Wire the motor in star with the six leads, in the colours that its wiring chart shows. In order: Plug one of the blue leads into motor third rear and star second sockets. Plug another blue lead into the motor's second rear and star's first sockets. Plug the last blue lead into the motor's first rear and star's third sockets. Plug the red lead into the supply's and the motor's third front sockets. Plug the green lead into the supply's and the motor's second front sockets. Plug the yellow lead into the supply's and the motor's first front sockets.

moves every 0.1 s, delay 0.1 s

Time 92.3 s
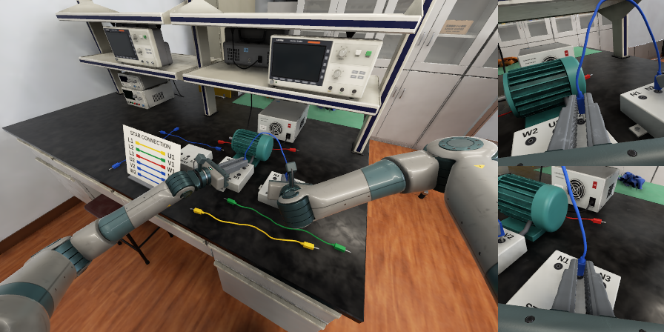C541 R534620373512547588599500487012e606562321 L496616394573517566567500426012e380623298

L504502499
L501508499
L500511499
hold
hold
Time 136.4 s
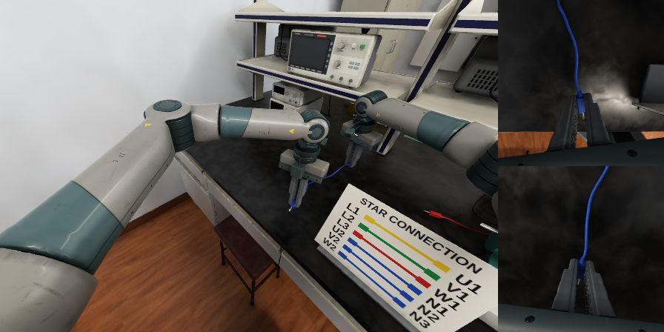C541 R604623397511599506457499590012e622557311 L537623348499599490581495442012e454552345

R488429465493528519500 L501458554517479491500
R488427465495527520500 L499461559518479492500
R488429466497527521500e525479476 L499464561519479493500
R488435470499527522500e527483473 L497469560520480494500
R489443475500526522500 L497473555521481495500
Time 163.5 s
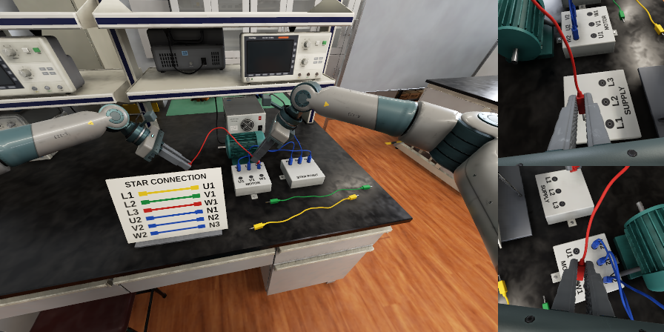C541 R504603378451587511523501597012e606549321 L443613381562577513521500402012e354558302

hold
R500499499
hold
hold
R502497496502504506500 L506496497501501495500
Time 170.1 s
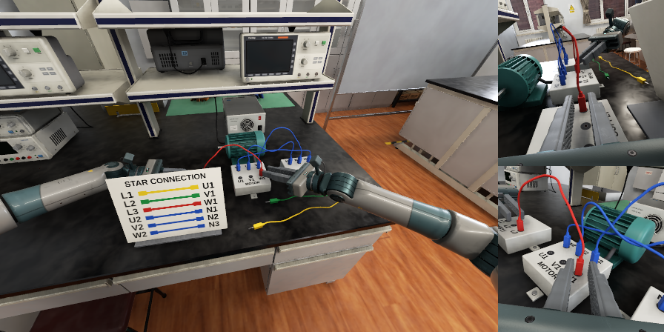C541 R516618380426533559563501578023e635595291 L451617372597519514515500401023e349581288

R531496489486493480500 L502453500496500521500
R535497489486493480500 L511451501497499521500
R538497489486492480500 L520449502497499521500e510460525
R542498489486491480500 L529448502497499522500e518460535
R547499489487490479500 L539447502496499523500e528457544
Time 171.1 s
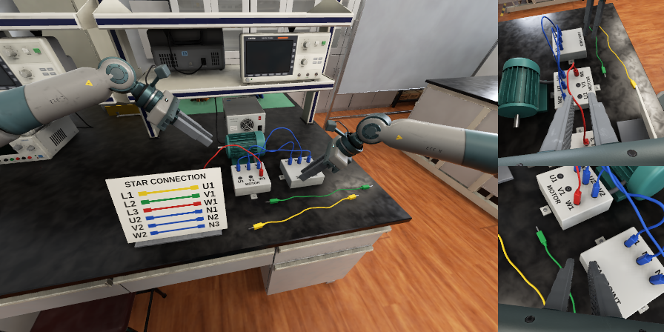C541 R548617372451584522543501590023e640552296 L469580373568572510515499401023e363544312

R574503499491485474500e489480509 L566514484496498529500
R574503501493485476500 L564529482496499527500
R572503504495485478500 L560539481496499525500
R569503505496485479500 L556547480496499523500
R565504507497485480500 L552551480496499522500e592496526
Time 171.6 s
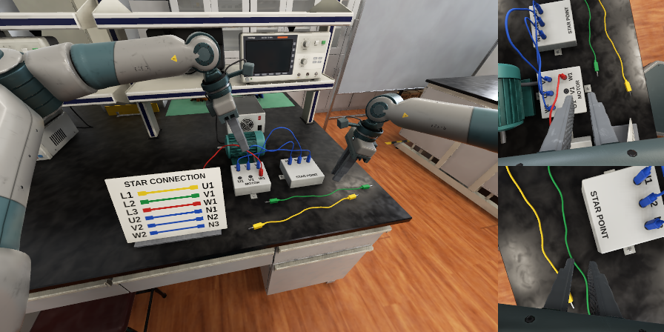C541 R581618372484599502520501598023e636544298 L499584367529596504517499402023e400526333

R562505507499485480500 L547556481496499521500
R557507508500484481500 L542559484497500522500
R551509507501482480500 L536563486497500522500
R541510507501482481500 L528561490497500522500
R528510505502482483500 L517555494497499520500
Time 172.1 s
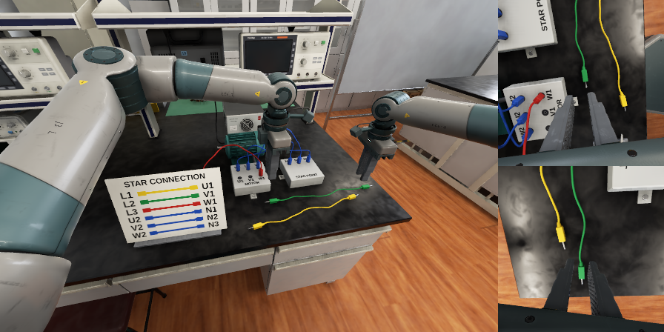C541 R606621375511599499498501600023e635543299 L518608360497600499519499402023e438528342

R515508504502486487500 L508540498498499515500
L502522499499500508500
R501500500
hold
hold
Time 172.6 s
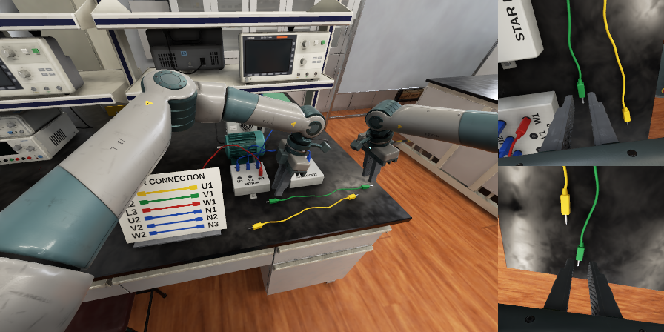C541 R614625376527596505480501598023e634543299 L523624359477597495519499402023e458537343

hold
hold
hold
R498499499
R497499499 L498499500
hold
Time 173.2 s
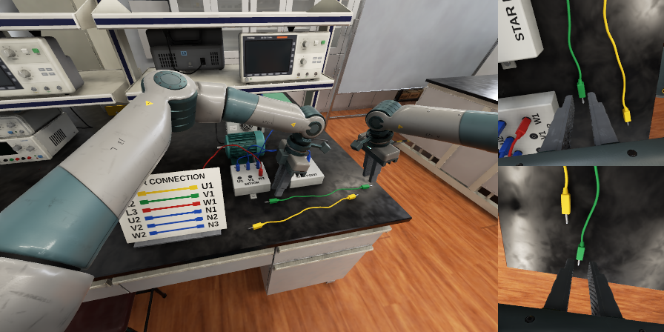C541 R614625376527596505480501598023e635543299 L523624359477597495519500402023e458537343

hold
hold
hold
R498513498e497505504 L498514497500499500500
R498526497500501500500 L497528496
R499533496 L497535497
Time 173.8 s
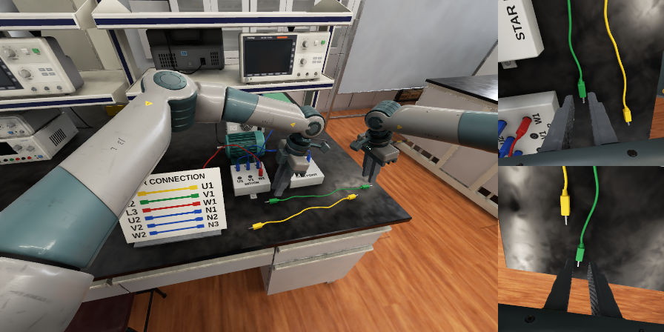C541 R614625376527596505480501598023e634543299 L523625359477597495519500402023e458538343

R499528498 L499529498
R499518498 L499519499
R498511498 L499511499
L499505499
R499502499
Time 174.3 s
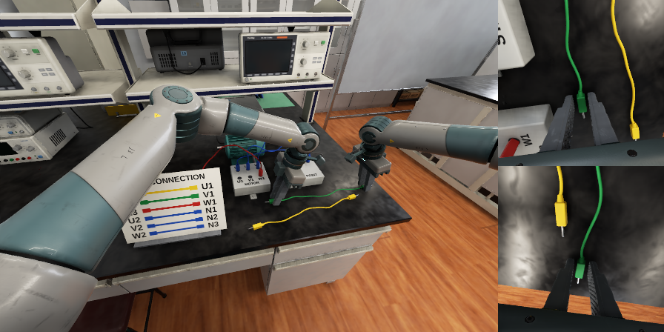C541 R613636376527596504481501598023e634548300 L522636358477597495520499402023e459545343

hold
hold
R500500500500500500477 L499501499500500500477
hold
hold
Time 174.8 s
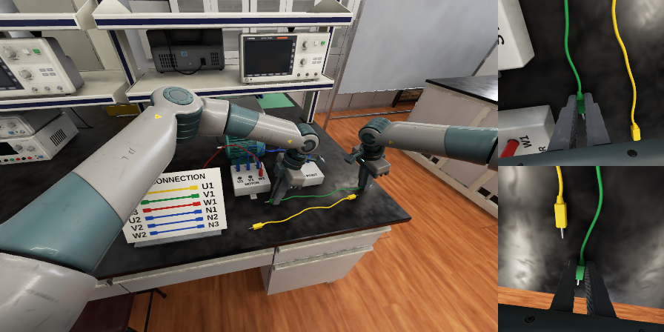C541 R613637376527596505481501598012e634548301 L522637359477597495520500402012e459545344

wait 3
R497492498499503503500 L499489499500500496500
R493484497499507506500 L498475500501500492500
R482476494499511512500 L492457502503500486500
R469473492499514516500 L484445502504501481500e436468500
R456475490499516519500 L474438503504501479500e421468496
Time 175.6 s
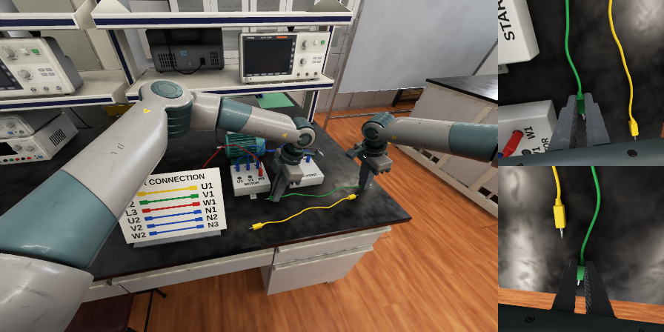C541 R611634375521598502487501599012e634547299 L522631359484599496520500402012e452541344

R446478489499516519500 L467436504503501478500e414474491
R439481489500515519500 L460438504503501479500e411480485
R435483489501514519500 L456440505503501480500
R431484489502514519500e501502499 L453442504503501480500
R429484490502513519500e500502500 L451444504503501480500
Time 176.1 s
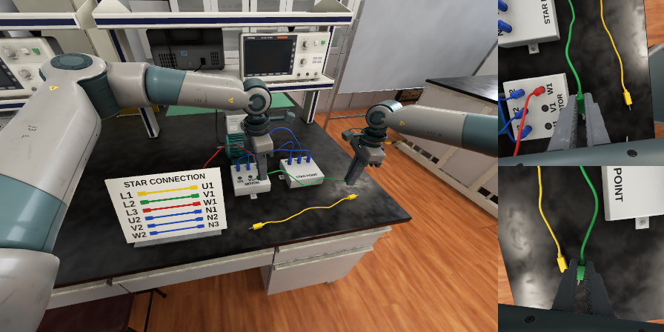C541 R590625371495600500509500600012e636546298 L509605361515599503518500402012e416529340

R426485491503513520500 L447447505503501479500
R423485492504514521500 L444451506504502478500
R421486494506515523500 L442459507504502476500
R421485497508515525500 L440469507504502475500
R423483502510515527500e502515499 L438486508504501473500
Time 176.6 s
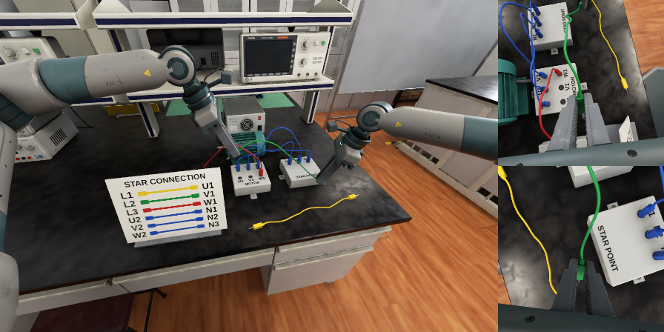C541 R559619368468594509529501596012e637548298 L487584364545589507516500401012e380533324

R426482504511515527500e500516500 L437502508504501473500e433549441
R431482507512514526500 L438519508504501474500e443549441
R436483508513513524500 L441529507504501476500e455544446
R442485509513512522500 L448537506503501478500e468540453
R448488509512510520500 L455540506503501480500e478535464
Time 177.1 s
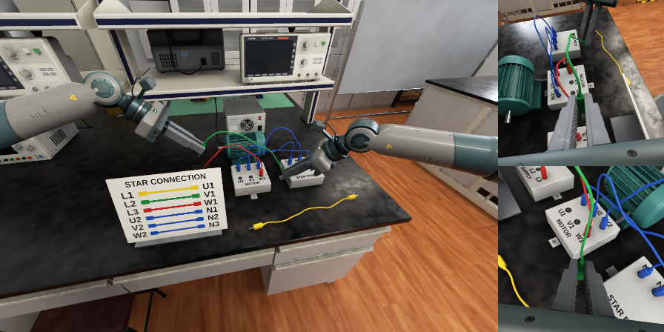C541 R529613370442575532549501587012e637554299 L461585367575565510514499401012e352553300

R453491509512509518500 L464540506503501482500e485531472
R458494509512508517500 L472540505503500483500e492529482
R462496511513508517500 L482539504503500483500e497528490
R466499513513509518500 L490538503503501482500e502528498
R471503515514509517500 L501535503503501482500e507531505
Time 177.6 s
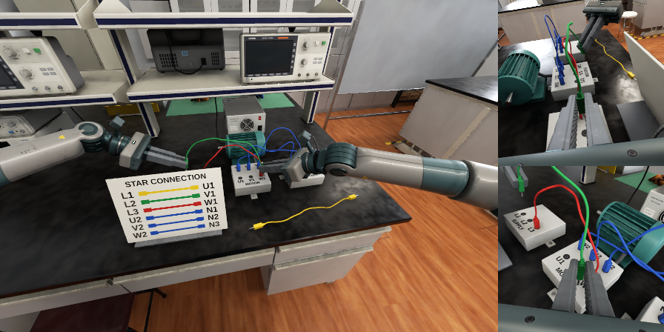C541 R511609374432553550559501581012e632571303 L447600370589544511513499401012e345566287

R477506515513508516500e473589486 L509530503503501484500
R487506511510506511500e479567486 L511520502502500489500
hold
R500500501
hold
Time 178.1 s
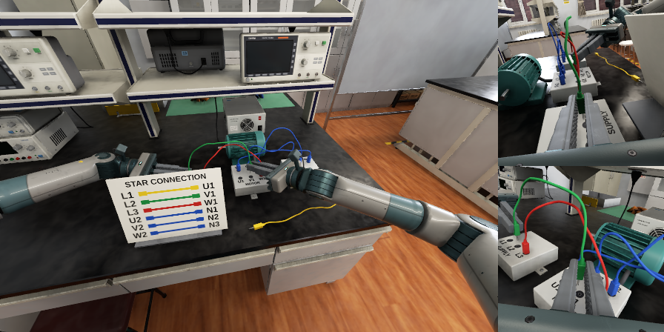C541 R500611380429528564567501574012e624600299 L448614371597523511512500401012e348576289

hold
hold
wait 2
R502499499 L503498498
hold
hold
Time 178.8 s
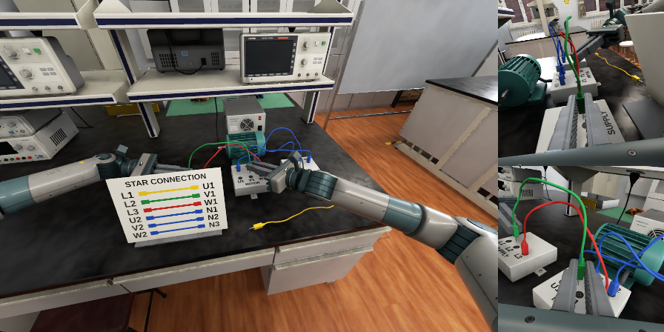C541 R500611380429528565568501574012e623601299 L448614371597522511512500401012e348576289

hold
hold
R502508501e497510496 L501503499
R503516503e495518493 L500507498
R503518502e494522491 L500509498
R502514501e494519492 L500509498
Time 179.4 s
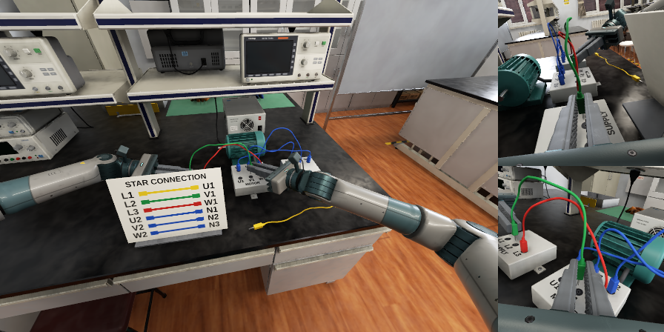C541 R500614381429528565568501574012e623604298 L448615371597522511512500401012e348577289

R501512499e494517493 L501510498
R500512499e494515494 L501512499
R501509499 L501509499
hold
hold
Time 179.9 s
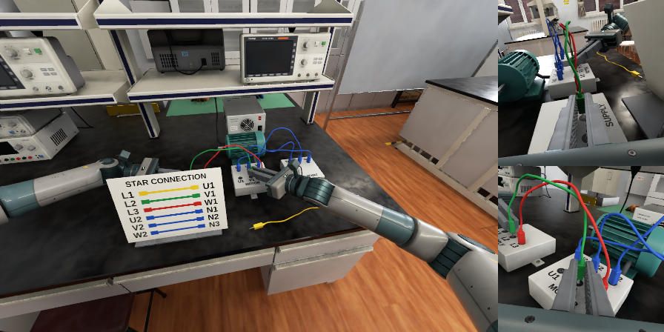C541 R501619382429527565568501574012e621611294 L448618371597522511512500401012e349579290

R501504499
hold
R501503499
R501506499 L502506500
R501513499e495513494 L502512500
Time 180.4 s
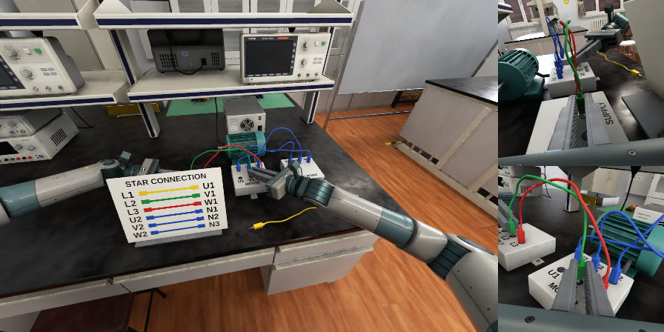C541 R501619382429527565568501574012e621611294 L448619371597522511512500401012e349579290

R501518499e493519491 L502517500500500500500
R501520499e492520490 L502519500
R501521499 L502520500
hold
hold
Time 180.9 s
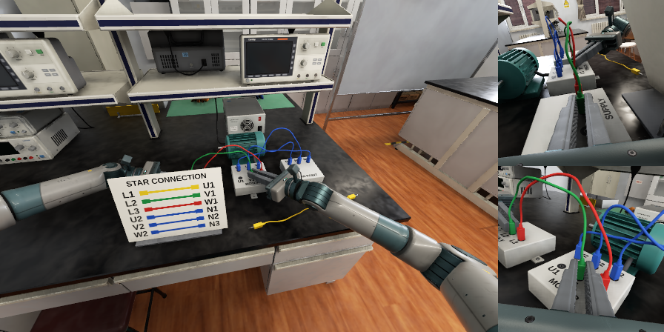C540 R501622383429525566568500574012e618618292 L448622372597520511511500401012e350581292

hold
R501513499 L502511500
R501505500e499500502 L502503500
R501501500e499498503 L501499500
R501500499e499497503 L501498500
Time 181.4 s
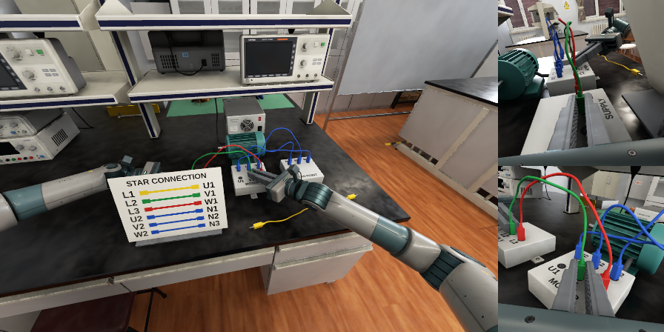C540 R501622383428524566568500574012e618618292 L448622373598519511511500401012e350582292

Re500497502
hold
hold
R501498498500500500500
hold
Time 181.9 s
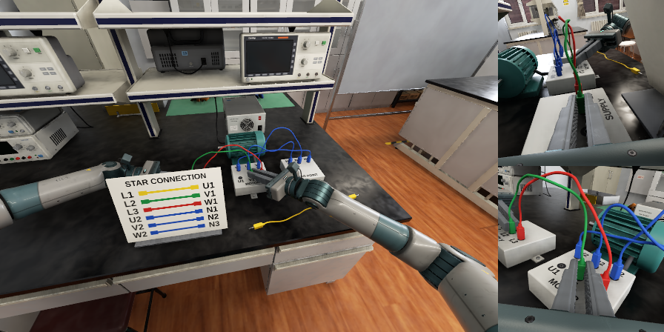C541 R501621382429527565568501574012e618618291 L448622371597521511511499401012e349580290

hold
hold
R501499499
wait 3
R501499499500500500511 L501498500500500501511
hold
L501499499
hold
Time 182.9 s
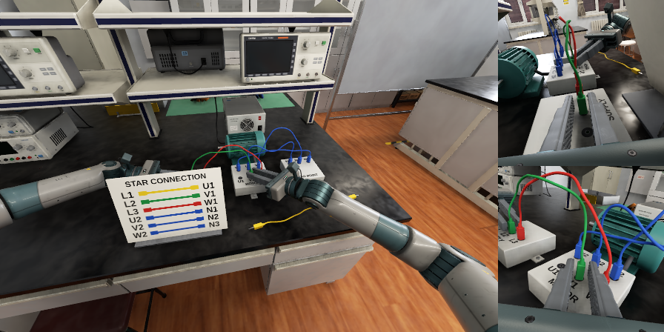C541 R501621382429527565567501574023e618617291 L448621371597522511511500401023e349580290

hold
R501499498
R504498496 L497497498
R512492489499500499500 L487491497500500501500
R521484481497499497500 L476483496500499503500
R527477475493496492500 L473470496499499508500
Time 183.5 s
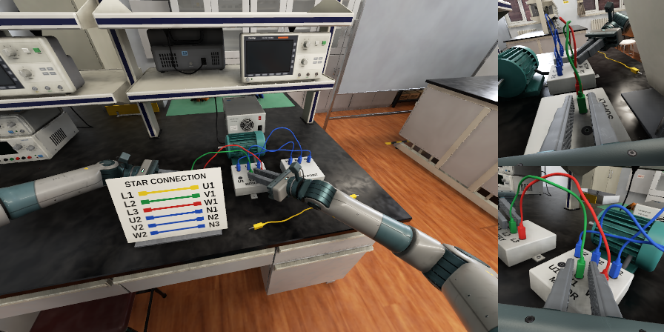C541 R503620380429528565568501574023e619617290 L446620371597523511511499401023e349579289

R531475472489492487500 L478459496499498513500
R533481472486490483500 L490450498498498518500
R535488472485489481500 L502447498498498519500
R535497474486488481500e524432508 L516446499497498520500
R535504476486488481500 L526446499497497519500
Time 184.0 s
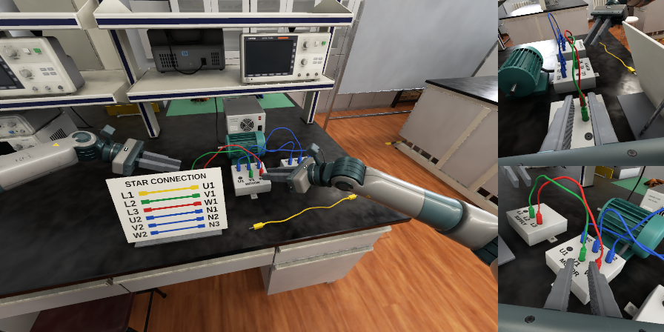C541 R515613369431552550559501581023e634593293 L440603370590543512514500401023e344567284

R536511479487488481500 L537447499497497520500
R538515481488488480500e505475503 L545449498497497520500e522466540
R540519482489487479500e502473505 L553453495496497521500e531460549
R543520483489486478500 L558457493496497522500e541453555
R548519484490485476500 L562465487495497524500
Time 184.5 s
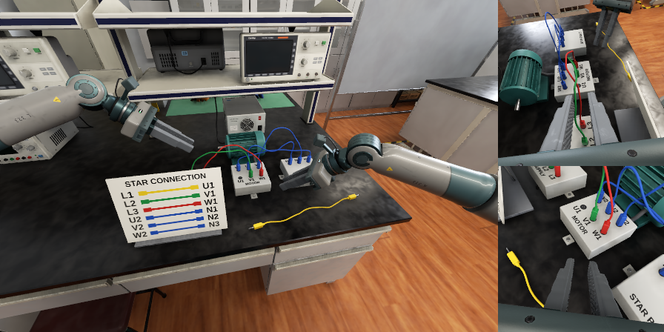C541 R531619361443577528544501590023e639576294 L457582369573567512518499402023e350553297

R554516486490483475500 L564476482495496526500
R562510489491482474500 L563493474495496528500
R568504493492481473500 L560510467494496528500
R570499498494482474500 L555526462494496527500
R570497503496482476500e497476505 L550538461494496525500e579469541
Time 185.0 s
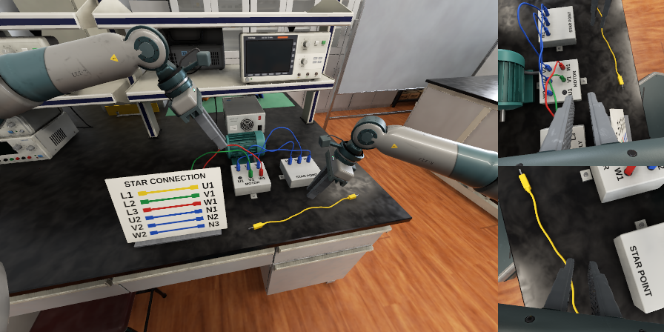C541 R555624356470595506521501598023e639565296 L483577360541591509523499403023e374532320

R567496506498483477500 L545547461494496524500
R564496509499483478500 L541553462494497523500
R559497510500483479500 L536557463494497522500
R555498511501483480500 L532561464494497522500
R548499511502482480500 L525564466493497522500e585517523
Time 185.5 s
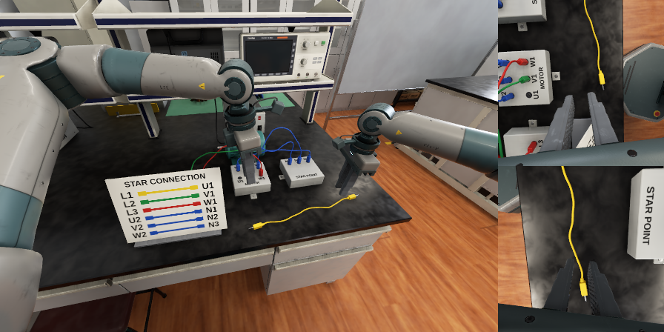C541 R580623359498600499498501600023e638557297 L500595346510599502527499404023e408523336

R540501510503482481500 L519564470493497522500e582523518
R528503508504483483500 L511558475494497521500
R517503505504486486500 L505547482495498517500
R508502503503491490500 L501529489497499511500
hold
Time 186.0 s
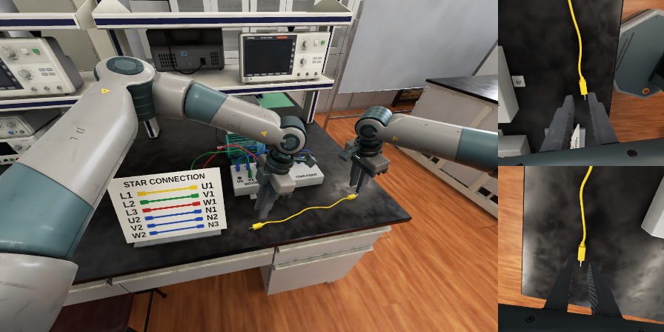C541 R596624363524597506472501596023e638554297 L507622334477597492532499405023e440532343

hold
hold
hold
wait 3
R498498499 L497500499
R497498499 L496500499
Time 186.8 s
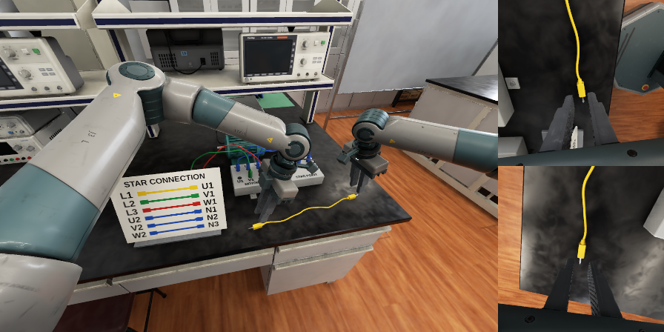C541 R596625364527596508470501595023e638554297 L508624333475596491532500405023e444534344

hold
R498499499
hold
hold
R497509497500498500500 L499509498500499500500
